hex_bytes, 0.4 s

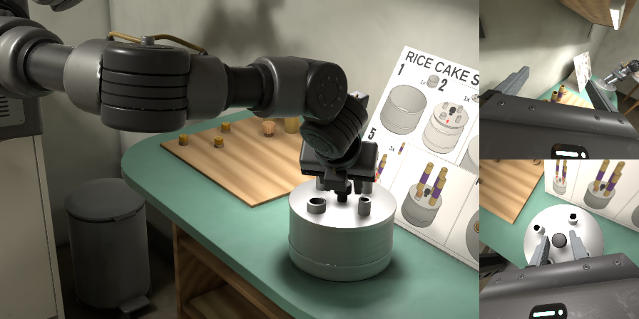R 159 600 1133, 17 78 61, 97 0 -26, 38. L -71 373 1720, 92 7 -38, -38 3 -92, 110. Camera 734, 0 44 90, 100 1 0

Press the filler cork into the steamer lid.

8408047B38008008009E6800800800800800800000
